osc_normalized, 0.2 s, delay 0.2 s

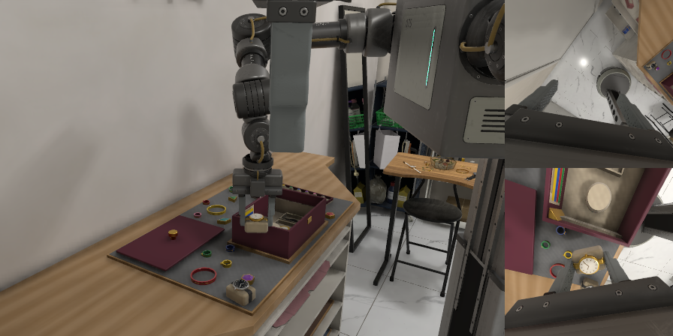R 425 -69 120, 0 0 -100, -100 -4 0, 53. L 396 512 492, 0 0 -100, 0 -100 0, 110. Base. Camera 408 815 552, 3 -95 -32, -100 -4 2

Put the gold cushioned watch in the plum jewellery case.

[-0.144, -0.327, -0.003, 0.004, 0.005, -0.269, 0.21, 0.000, 0.000, 0.000, 0.000, 0.000, 0.000, -1.00, 0.000, 0.000, 0.000]
